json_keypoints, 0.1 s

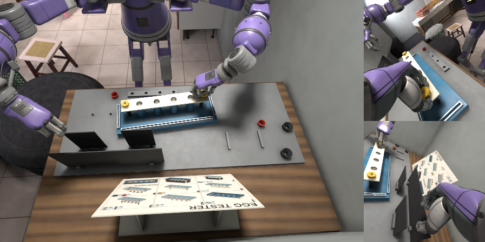R 649 -243 234, 0 0 -100, 53 85 1, 38, tips 15 20 124, 24 73 126, 6 74 125, -10 40 66. L 467 257 140, 0 1 -100, 8 100 1, 31, tips 16 -23 124, 24 -68 126, 6 -69 125, -10 -43 56. Base. Camera 966 133 797, -49 4 -87, 6 100 1
{"right": {"points": [648.8, -243.4, 353.7, 633.7, -267.7, 233.6, 664.6, -218.1, 233.9], "thumb": [14.7, 20.0, 124.0], "index": [23.9, 73.3, 125.5], "middle": [6.2, 73.5, 125.3], "ring": [-10.3, 40.0, 66.2]}, "left": {"points": [467.2, 255.7, 259.7, 469.0, 282.2, 139.9, 465.1, 231.6, 139.4], "thumb": [15.5, -22.9, 124.1], "index": [24.0, -68.2, 125.5], "middle": [5.6, -69.3, 125.1], "ring": [-9.9, -43.1, 56.5]}, "base": [0.0, 0.0, 0.000]}

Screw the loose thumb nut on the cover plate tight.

{"right": {"points": [648.8, -243.4, 353.6, 633.6, -267.8, 233.5, 664.7, -218.1, 233.8], "thumb": [14.1, 19.7, 124.7], "index": [24.1, 73.8, 125.5], "middle": [6.3, 74.1, 125.2], "ring": [-10.3, 40.0, 66.3]}, "left": {"points": [466.8, 255.6, 260.1, 457.1, 281.7, 140.3, 476.9, 231.5, 139.9], "thumb": [15.8, -21.8, 124.1], "index": [24.0, -71.4, 125.5], "middle": [5.6, -71.6, 125.1], "ring": [-9.9, -41.6, 60.9]}}
